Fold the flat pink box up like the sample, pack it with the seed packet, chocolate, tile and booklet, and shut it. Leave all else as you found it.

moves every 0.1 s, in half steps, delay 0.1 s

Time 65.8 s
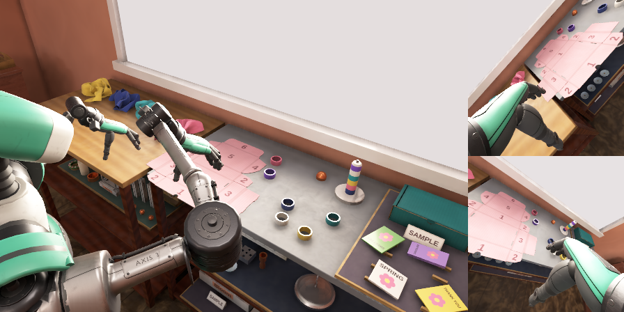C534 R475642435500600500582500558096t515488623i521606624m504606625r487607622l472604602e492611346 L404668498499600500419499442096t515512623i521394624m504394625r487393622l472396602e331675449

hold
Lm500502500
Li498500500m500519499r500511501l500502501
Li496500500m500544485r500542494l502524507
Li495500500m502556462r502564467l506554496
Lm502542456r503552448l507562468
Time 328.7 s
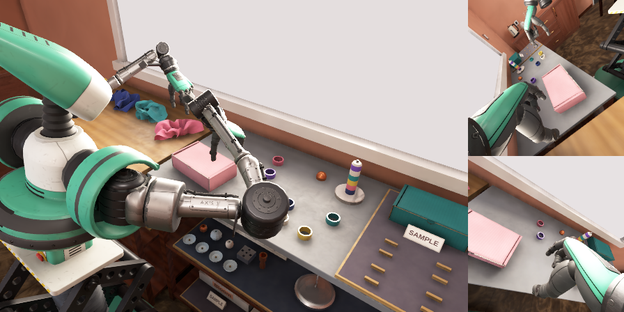C534 R495647465490599500579508561047t515505625i515589625m506543574r490540566l479539560e516624376 L450650546497600498429500571047t515495624i515411626m506457574r490460566l479461560e373628521

hold
hold
hold
hold
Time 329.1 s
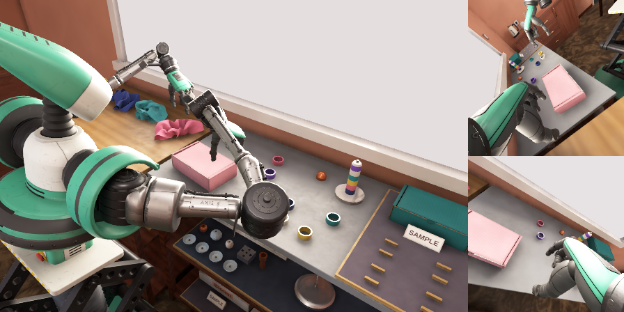C534 R495647465490599500579508561047t515505625i515589625m506543574r490540566l479539560e516624376 L450650546497600498429500571047t515495624i515411626m506457574r490460566l479461560e373628521

hold
hold
hold
hold
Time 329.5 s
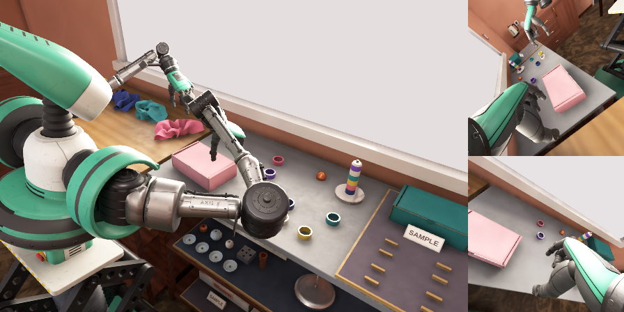C534 R495647465490599500579508561047t515505625i515589625m506543574r490540566l479539560e516624376 L450650546497600498429500571047t515495624i515411626m506457574r490460566l479461560e373628521

done
